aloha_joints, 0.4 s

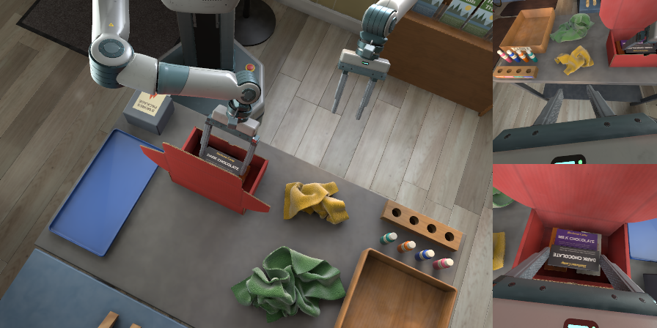R joints 98 -3 -102 91 -110 93 120, 636 91 76, 48 -23 -85, -43 -90 0, 125. L joints 109 93 -94 132 -98 65 26, 517 447 185, 62 -17 -77, -26 -97 0, 60. Torso joints 560. Base. Camera 1080 112 1224, -35 4 -93, -1 100 5
[1.895, 1.631, -1.647, 2.297, -1.715, 1.132, 0.455, 0.47, 1.707, -0.057, -1.780, 1.589, -1.924, 1.629, 2.099, 0.97, 0.560, 0.000, 0.000, 0.000]

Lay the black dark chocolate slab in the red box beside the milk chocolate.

[1.895, 1.631, -1.647, 2.297, -1.715, 1.132, 0.455, 0.47, 1.674, -0.061, -1.805, 1.582, -1.955, 1.611, 2.112, 1.00, 0.560, 0.000, 0.000, 0.000]
